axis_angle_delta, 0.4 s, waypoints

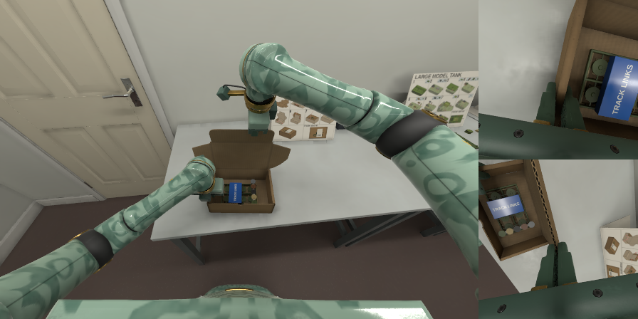R 520 -45 1092, 32 -1 -95, 95 -1 32, 3. L 437 109 855, 25 1 -97, -2 -100 -1, 9. Base. Head 0 49. Camera 134 0 1399, 66 0 -75, 0 -100 0

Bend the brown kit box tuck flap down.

right position: -2.4 0.0 -2.1; rotation: -0.02 -1.00 0.01 30.1; gripper: 0.3
left position: 0.0 0.0 0.0; rotation: -0.39 -0.92 -0.06 0.4; gripper: 0.6
base: 0.0 0.0 0.0
head: 0.7 0.0
